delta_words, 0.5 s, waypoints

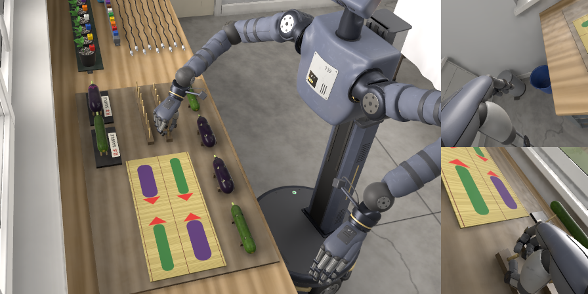R -121 1247 1373, -4 99 -10, -60 -11 -80, 5, tips 18 32 106, 18 62 108, 7 43 74, -10 40 66, -22 39 60. L 347 1070 713, 0 100 0, 76 0 65, 96, tips 15 12 123, 21 -106 124, 4 -106 125, -13 -107 122, -28 -104 102. Base. Camera 2042, 4 69 72, 100 -6 0

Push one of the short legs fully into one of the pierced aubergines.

R near 1 close 5t500503500i501492500m500500500r500500500l500500500 L right 0 B500500500
